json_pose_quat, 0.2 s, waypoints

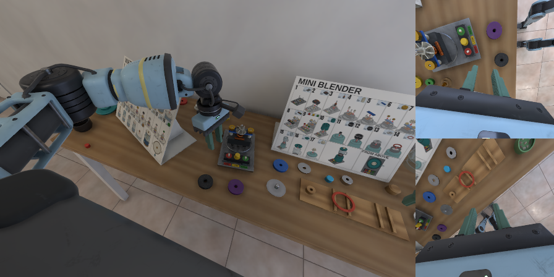R 463 -336 215, 1 1 -100, -50 -87 -1, 38. L 524 138 152, -6 -17 -98, -94 33 0, 32. Base. Head 22 48. Camera 192 30 555, 62 25 -74, 37 -93 0
{"right": {"position": [0.463, -0.336, 0.215], "rotation": [0.004, -0.966, 0.260, -0.001], "gripper": 0.038}, "left": {"position": [0.524, 0.138, 0.152], "rotation": [0.073, 0.575, -0.813, 0.052], "gripper": 0.032}, "base": [0.000, 0.000, 0.000], "head": [0.383, 0.837]}

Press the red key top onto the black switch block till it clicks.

{"left": {"position": [0.498, 0.188, 0.150], "rotation": [0.071, 0.502, -0.861, 0.038]}}
